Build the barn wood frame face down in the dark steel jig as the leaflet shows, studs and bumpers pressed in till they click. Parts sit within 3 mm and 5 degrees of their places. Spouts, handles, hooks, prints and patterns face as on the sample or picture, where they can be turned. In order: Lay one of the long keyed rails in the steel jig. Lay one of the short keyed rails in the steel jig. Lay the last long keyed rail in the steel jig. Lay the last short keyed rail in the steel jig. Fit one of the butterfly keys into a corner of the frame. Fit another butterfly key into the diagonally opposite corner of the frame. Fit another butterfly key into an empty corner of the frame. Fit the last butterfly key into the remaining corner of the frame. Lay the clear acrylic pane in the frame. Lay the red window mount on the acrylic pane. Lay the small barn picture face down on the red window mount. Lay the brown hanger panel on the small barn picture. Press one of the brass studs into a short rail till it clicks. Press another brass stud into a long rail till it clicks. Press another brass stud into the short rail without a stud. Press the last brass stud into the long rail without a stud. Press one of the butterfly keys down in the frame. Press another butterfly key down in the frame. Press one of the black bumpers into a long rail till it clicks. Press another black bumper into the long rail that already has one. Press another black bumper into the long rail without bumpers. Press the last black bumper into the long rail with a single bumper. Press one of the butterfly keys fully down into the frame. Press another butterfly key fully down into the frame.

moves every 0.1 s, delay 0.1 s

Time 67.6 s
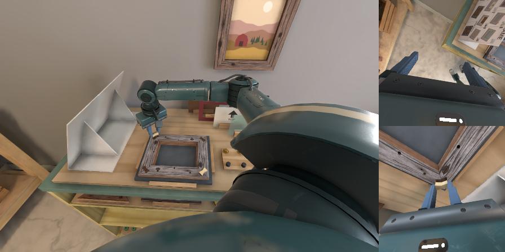C542 R461612365490599510425499434028e541554351 L356529287493594533598500519110e385513208 E455542

R500510499
R500510500
R500509500e499500500
R502513499
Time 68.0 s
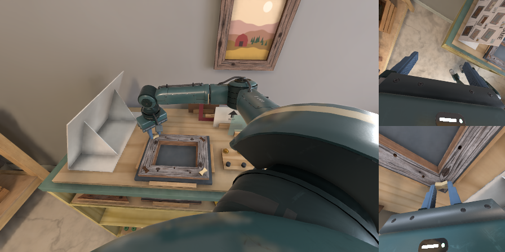C542 R461615365490599512424501435028e541555351 L356529287493594533598500519110e385513208 E455542

R502517499
R503517499
R503517499
hold
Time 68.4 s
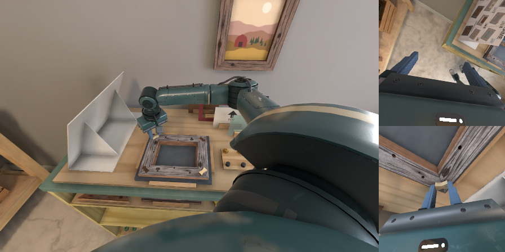C542 R460616365489598513424500435028e541555352 L356529287493594533598500519110e385513209 E455542

hold
R503517499
R504519499
R504521499
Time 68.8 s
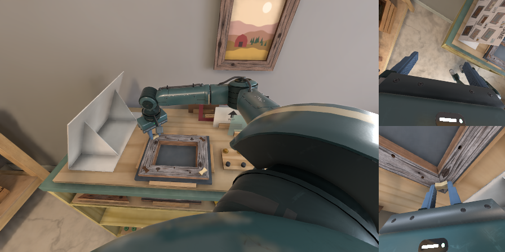C542 R460616365489598513424500435028e541555352 L356529287493594533598500519110e385513209 E455542

R505522499
R505522499
hold
hold
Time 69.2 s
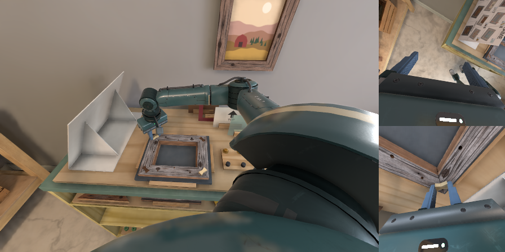C542 R460617366488598514424500435028e541555352 L356529287493594533598500519110e385513209 E455542

hold
R505523499
R506525499
R506526499
R506526499
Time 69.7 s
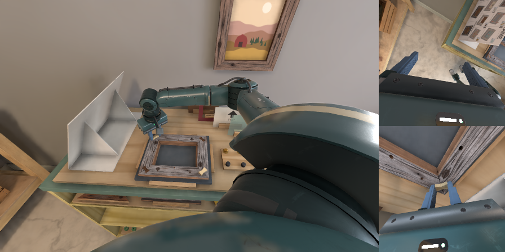C542 R460617366488598514424500435028e541556352 L356529287493594533598500519110e385513209 E455542

R506526499497501497500
hold
hold
R505523499
R504519499
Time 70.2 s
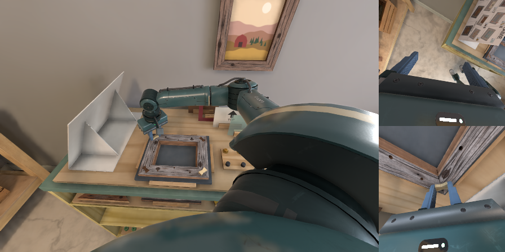C542 R460617366488598514424500435028e541556352 L356529287493594533598500519110e385513209 E455542

R503513499
R501507500
R500503500
R500501500499500499510
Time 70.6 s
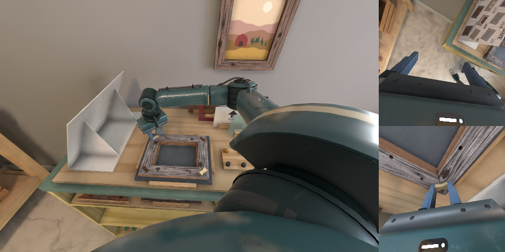C542 R460617365490599512424500435028e541556351 L356529287493594533598500519110e385513208 E455542

R499500500
hold
hold
hold
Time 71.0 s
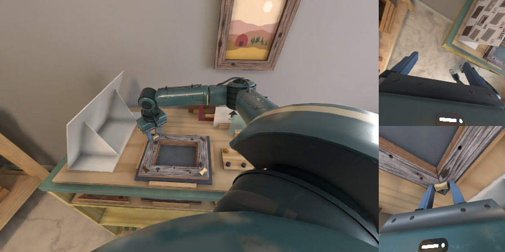C542 R460617365490599512424500435038e541556351 L356529287493594533598500519110e385513208 E455542

R500496500
R500493500499500499500
R501493500495500496500
R500495500491500494500
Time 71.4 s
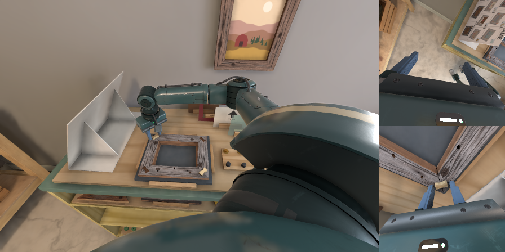C542 R460615365492599510424500435038e540555351 L356529287493594533598500519110e385513208 E455542

R499497500491500494500
R500498500494500496500
hold
hold
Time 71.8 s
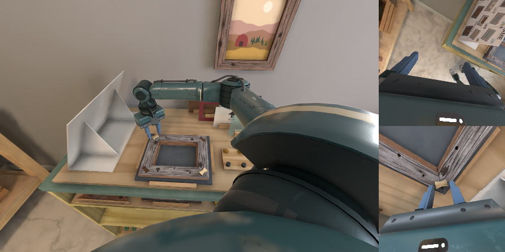C542 R460614364499600499424499435038e535554351 L356529287493594533598500519110e385513208 E455542

R500500500500500500500
R500501500500500500462
hold
hold
R500500500
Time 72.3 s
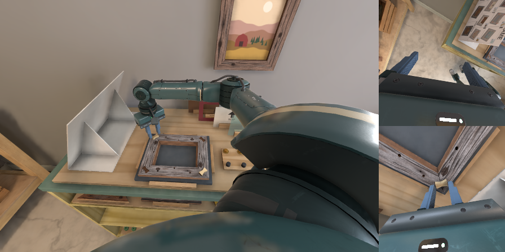C542 R460614364499600499424499435027e535554351 L356529287493594533598500519110e385513208 E455542

hold
hold
hold
hold
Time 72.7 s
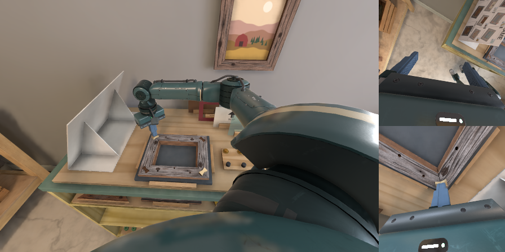C542 R460614364499600499424499435000e535554351 L356529287493594533598500519110e385513208 E455542

R500502500
R500505500
R501509500
R502513500
R502515500
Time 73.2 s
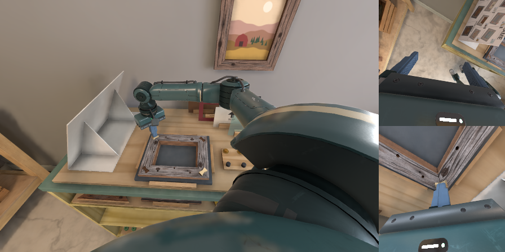C542 R460615364499600499424499435000e535555351 L356529287493594533598500519110e385513208 E455542

R503520499
R504522499
hold
hold
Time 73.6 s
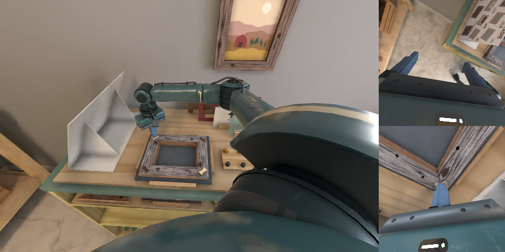C542 R460616365498600501424499435000e535556352 L356529287493594533598500519110e385513209 E455542

R504524499
R504526499
R504527499
R504529499
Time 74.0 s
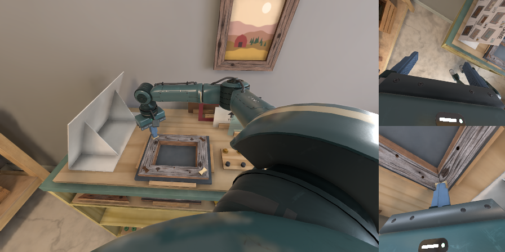C542 R460616366498600501424499435000e535556352 L356529287493594533598500519110e385513209 E455542

hold
hold
R504528499
R503524499
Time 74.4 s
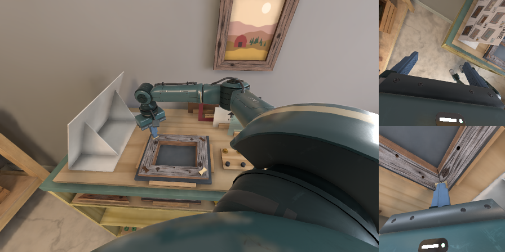C542 R460616366497600501424499435000e535556352 L356529287493594533598500519110e385513209 E455542

R502518499
R501509500
R499499500
R499493500e500494501
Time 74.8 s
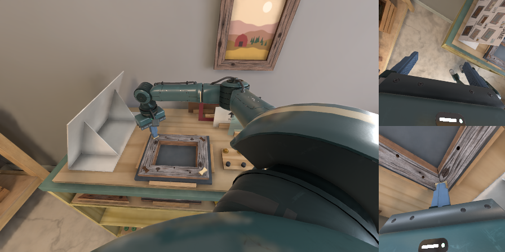C542 R460616365499600500424499435000e535555351 L356529287493594533598500519110e385513208 E455542

R499490500e499491502
R500493500e500495501
hold
R500500500
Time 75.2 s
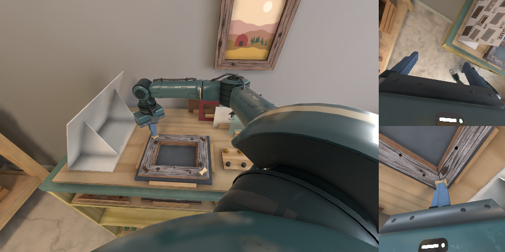C542 R460612365499600499424499435000e535553351 L356529287493594533598500519110e385513208 E455542

hold
R500499500
R502495501499500500500
R504489502
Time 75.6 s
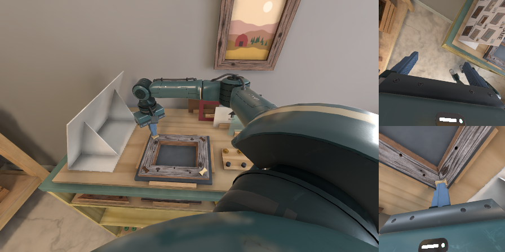C542 R460612365499600499424499435000e535553351 L356529287493594533598500519110e385513208 E455542

R508478504498500500500
R513468506496501500500
R520463508496503500500
R527461511496507501524
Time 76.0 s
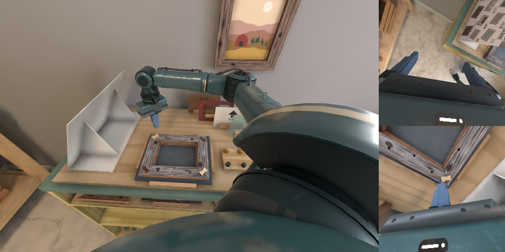C542 R465601367499600495423496436000e538550352 L356529287493594533598500519110e385513208 E455542

R536468514497515502500
R544477516499522502500
R548488516500525502500
R549494517501527502500
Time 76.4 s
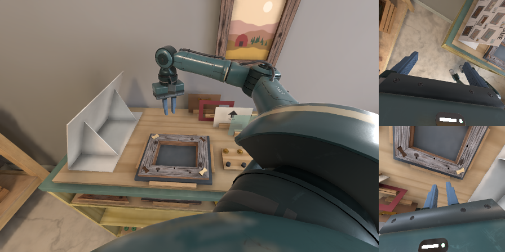C542 R482588373494600493410492457024e553545351 L356529287493594533598500519110e385513208 E455542

R551498517501530501500
R551500517502531501500
R550502516502530502500
R551502517502530502500
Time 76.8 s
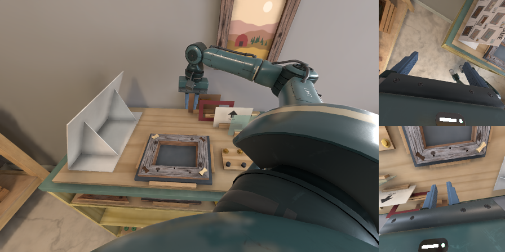C542 R504588381489599499401489501024e572543345 L356529287493594533598500519110e385513208 E455542

R550502516502530501500
R550501517503531500500
R551502517503531500500
R551502517503530500500
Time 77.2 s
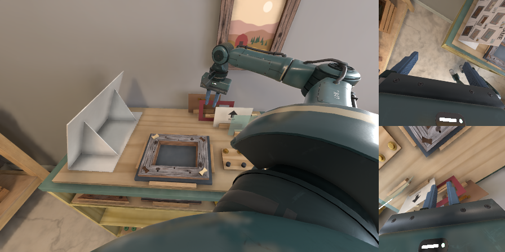C542 R526589388489599507412487545024e587539335 L356529287493594533598500519110e385513208 E455542

R551502516503530500500
R550502517503530499500e516496485
R550502517503530499500e512498487
R551502517503531499500e509498490
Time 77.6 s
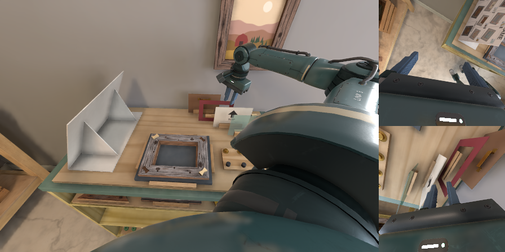C542 R548590396494599515441484580024e595536327 L356529287493594533598500519110e385513208 E455542

R550504516502529499500
R549507517502527499500
R548512517501524498500
R547517517500520498500
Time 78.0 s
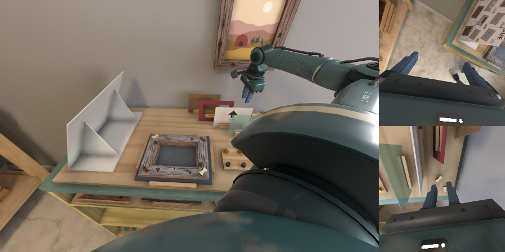C542 R570592404503598518480483597024e598535324 L356529287493594533598500519110e385513208 E455542

R540527516498512499500
R531535514496503499500
R523538512495495499500
R515535509495492500500
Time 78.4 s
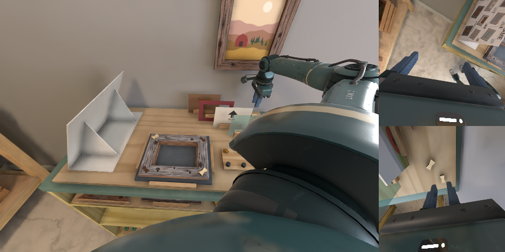C542 R586605410507599513494487599024e594537328 L356529287493594533598500519110e385513208 E455542

R509526506496493500500
R505515504498495500500
R502507502
hold
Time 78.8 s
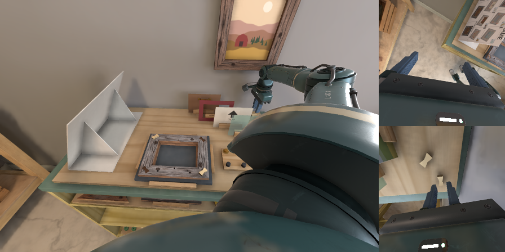C542 R590615413505599509485492599024e588541335 L356529287493594533598500519110e385513208 E455542

hold
hold
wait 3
R500501500499502500500
R500502500499504500500
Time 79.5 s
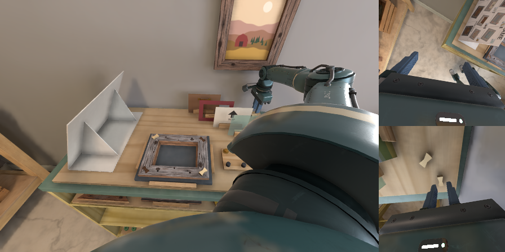C542 R590615413505599509485492599024e587541335 L356529287493594533598500519110e385513208 E455542

R500505499500507500500
R501508499500509500500
R501512500
R501515500500502500500
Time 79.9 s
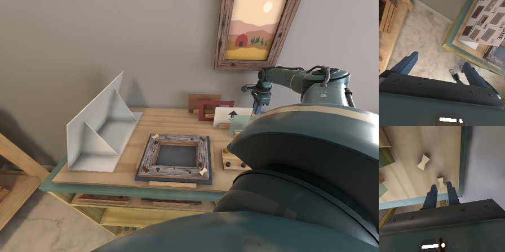C542 R590618413506600508496493600024e586542336 L356529287493594533598500519110e385513208 E455542

R501513500
R501509500
hold
hold
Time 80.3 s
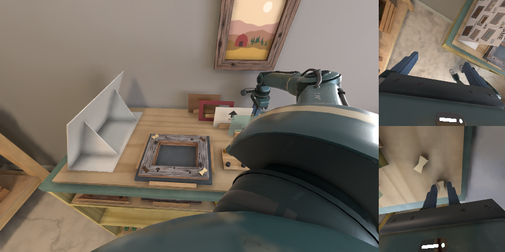C542 R590623413506600508497493600024e584544337 L356529287493594533598500519110e385513208 E455542

R499500500
R499500500500500500476
hold
R500500500
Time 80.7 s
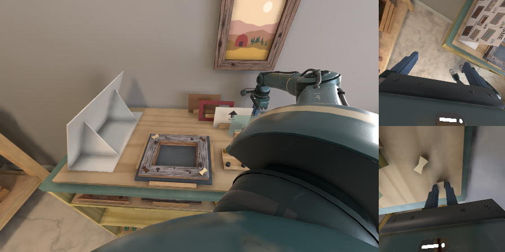C542 R590623413506600508497493600014e584544337 L356529287493594533598500519110e385513208 E455542

hold
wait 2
R498495498
R494489496500500501500
R489479493500500502500
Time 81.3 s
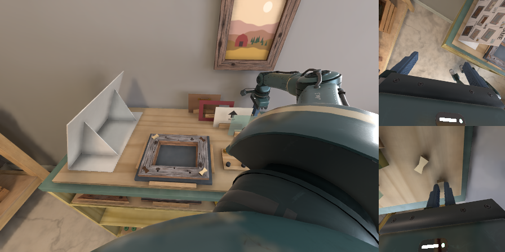C542 R590622413506600507496493600012e585544337 L356529287493594533598500519110e385513208 E455542

R484470489500500503500
R480463485500500504500
R477458483500501504500
R473459482500503504500
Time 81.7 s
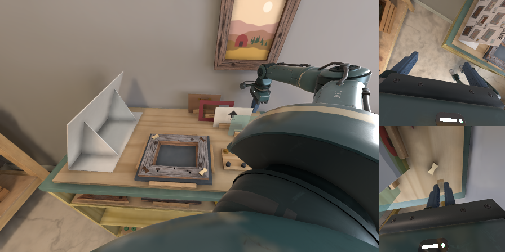C542 R583610408502600508497492600012e592538331 L356529287493594533598500519110e385513208 E455542

R469463480499506503500e513496485
R464468478499511502500
R460474476499516501500
R458482475499519500500
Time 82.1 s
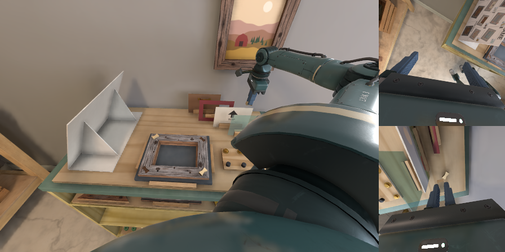C542 R570593399499600508507492599012e598535324 L356529287493594533598500519110e385513208 E455542

R455488475499522499500
R453494474499525497500
R453498474499527497500
R453504473499526497500
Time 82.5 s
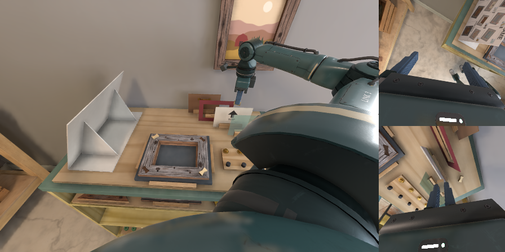C542 R551586387504600506538493592012e597535326 L356529287493594533598500519110e385513208 E455542

R455509474498524497500
R457516474498520498500
R459522474498516499500
R465531475498511499500
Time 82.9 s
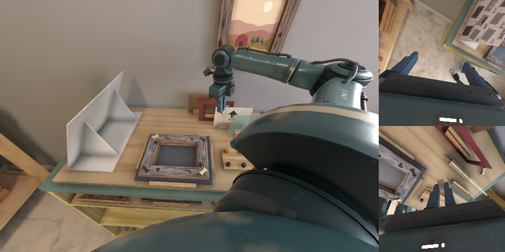C542 R531590376510599501567492574012e589538333 L356529287493594533598500519110e385513208 E455542

R472536477
R477536481499502500500
R481532484
R487523489499500501500
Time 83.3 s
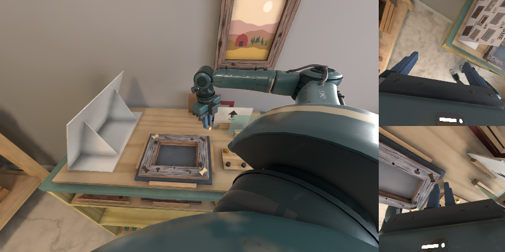C542 R518604365512599498574493567012e582543339 L356529287493594533598500519110e385513208 E455542

R493514493
R497506497
R499501499
hold
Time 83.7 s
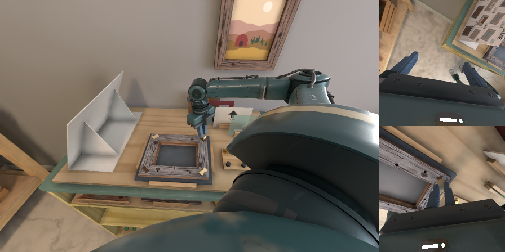C542 R514612362511599497574494567012e579545340 L356529287493594533598500519110e385513208 E455542

hold
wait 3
R500500501498500502500
R500501501497500504500
R500506500497500504500
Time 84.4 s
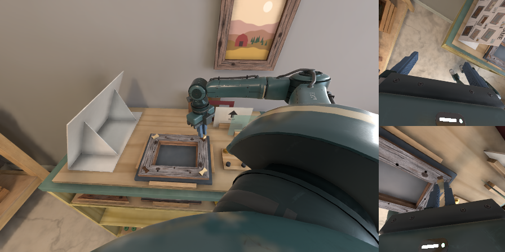C542 R514611362510599496574495567012e580545340 L356529287493594533598500519110e385513208 E455542

R500510500498500503500
R500510500499500502500
R500509500
R501508499
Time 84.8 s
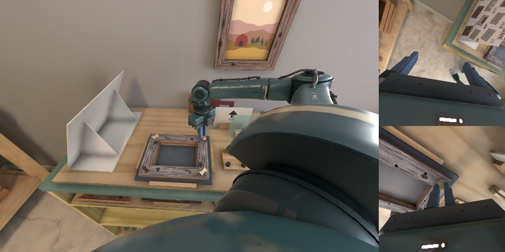C542 R514615362505600493574501567012e581545340 L356529287493594533598500519110e385513208 E455542

R500509499
R501513499
R501516499e497501502
R501517499e497500502
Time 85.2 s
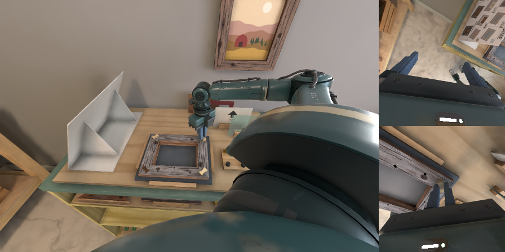C542 R514616363504600493575501567012e581546340 L356529287493594533598500519110e385513209 E455542

hold
hold
hold
R502516498
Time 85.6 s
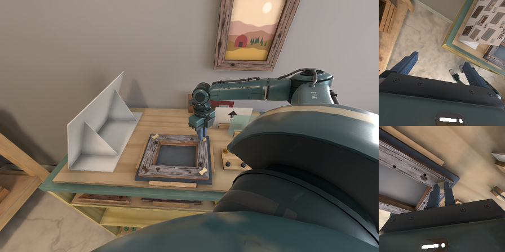C542 R514616363504600493575501567012e581545340 L356529287493594533598500519110e385513209 E455542

R502517498
R502519498
R502520498
hold
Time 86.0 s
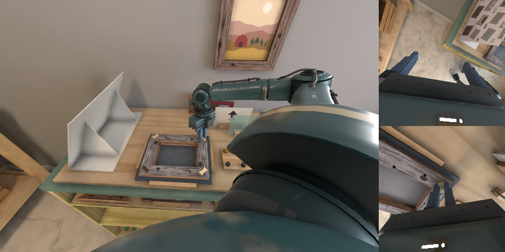C542 R514617363504600494575501567013e581545340 L356529287493594533598500519110e385513209 E455542

hold
R502512498
R501508499
R501505499
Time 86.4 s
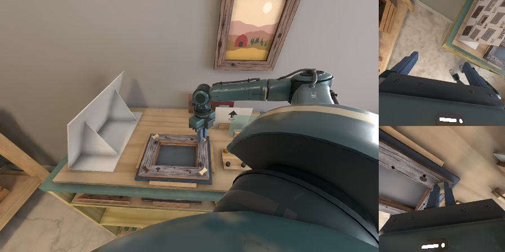C542 R514618363504600494575502567013e581545340 L356529287493594533598500519110e385513209 E455542

R500501500499500498511
hold
R500500500
hold
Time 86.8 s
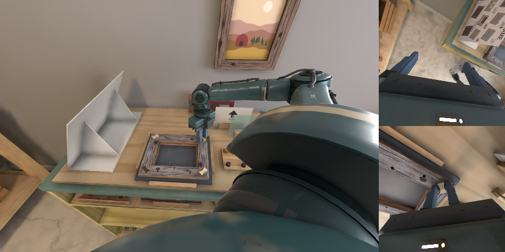C542 R514618362505600493575501566024e580545340 L356529287493594533598500519110e385513208 E455542

hold
hold
R500498500
R500495500500500501500
R500493500502500503500
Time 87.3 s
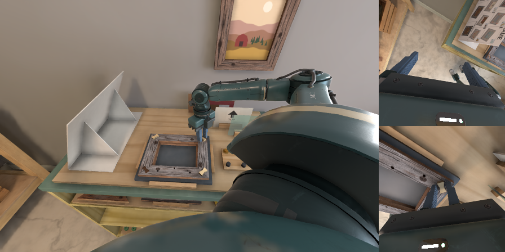C542 R514617362505600492575501567024e580545340 L356529287493594533598500519110e385513208 E455542

R500493500505500504500
R501495500505500504500
R501498499503499503500
hold
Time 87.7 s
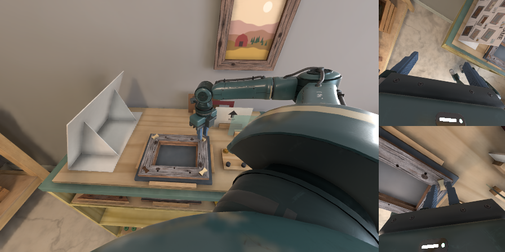C542 R514614362500600498575501567024e584543338 L356529287493594533598500519110e385513208 E455542

R499500500
hold
R500500500500501500476
hold
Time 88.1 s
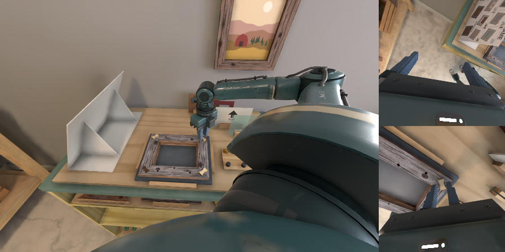C542 R514614362499600499574501567024e584543337 L356529287493594533598500519110e385513208 E455542

hold
hold
hold
hold
